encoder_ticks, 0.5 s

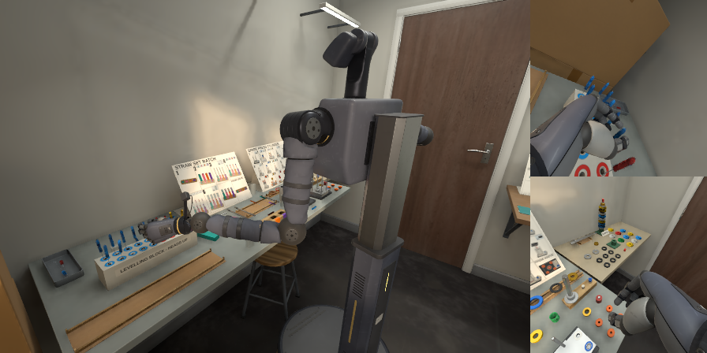R joints -36 73 25 121 33 -63 102, 459 -481 224, 37 21 -90, 50 -87 0, 5, tips 15 32 125, 15 61 125, 7 43 74, -10 40 66, -21 39 59. L joints -8 6 48 96 -8 -16 101, 407 651 152, 95 24 -22, 25 -97 2, 6, tips 15 -32 125, 16 -62 125, 6 -44 74, -10 -40 65, -21 -40 59. Torso joints 803. Base. Camera -482 758 603, 77 -55 -32, -58 -81 1
1634,2873,2328,3429,2419,1332,3213,5,15,32,125,15,61,125,7,43,74,-10,40,66,-21,39,59,1956,2113,2598,3140,1962,1861,3197,6,15,-32,125,16,-62,125,6,-44,74,-10,-40,65,-21,-40,59,803,0,0,2048

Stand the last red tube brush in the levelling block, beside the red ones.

1635,2874,2328,3429,2420,1331,3212,6,15,32,125,15,62,125,7,43,74,-10,40,65,-21,39,60,1869,2051,2553,3337,1932,1774,3194,7,15,-32,125,16,-62,125,6,-44,74,-10,-40,65,-21,-39,60,802,0,0,2048
